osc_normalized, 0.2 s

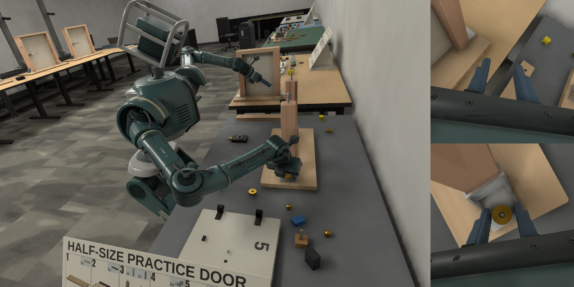R 521 -103 785, 13 49 -86, 96 -29 -1, 37. L 374 553 934, 70 31 -64, 41 -91 1, 38. Base. Camera 568 -900 1378, -32 82 -48, 95 29 -14

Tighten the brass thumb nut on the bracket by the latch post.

[0.000, -0.005, 0.001, 0.005, 0.003, 0.593, 0.32, 0.000, 0.000, 0.000, 0.000, 0.000, 0.000, 0.32, 0.000, 0.000, 0.000]
